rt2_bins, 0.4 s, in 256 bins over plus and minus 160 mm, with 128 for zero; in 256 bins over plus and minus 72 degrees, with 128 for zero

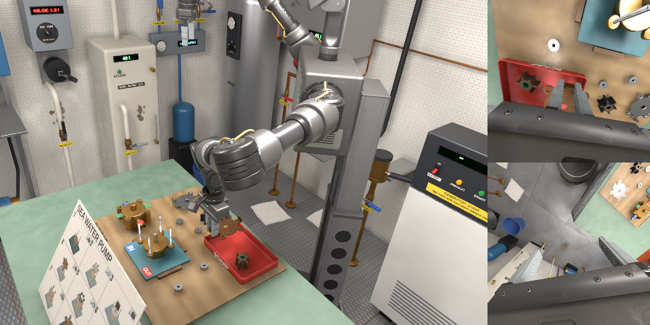R 572 -241 543, 0 0 -100, 0 100 0, 110. L 366 372 108, 1 0 -100, 67 -75 0, 20. Base. Camera 235 1295 909, 4 -86 -51, -99 -9 7

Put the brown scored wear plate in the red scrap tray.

0 128 128 128 128 128 128 0 116 124 98 128 128 128 255 128 128 128
